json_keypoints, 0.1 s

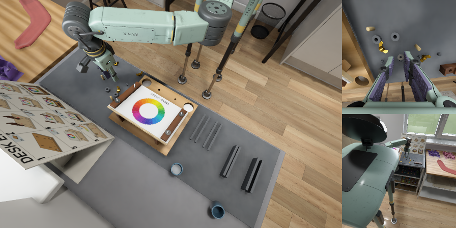R 796 -155 837, -7 -1 -100, -10 -99 2, 23. Base. Camera 990 241 1375, -34 -18 -92, -57 82 5
{"arm": {"points": [804.1, -154.3, 956.8, 797.9, -134.1, 836.8, 793.4, -176.6, 837.5]}, "base": [0.0, 0.0, 0.000]}

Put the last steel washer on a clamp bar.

{"arm": {"points": [806.6, -154.3, 951.7, 793.5, -134.9, 832.1, 800.2, -177.2, 832.2]}, "base": [0.2, 0.1, 0.000]}
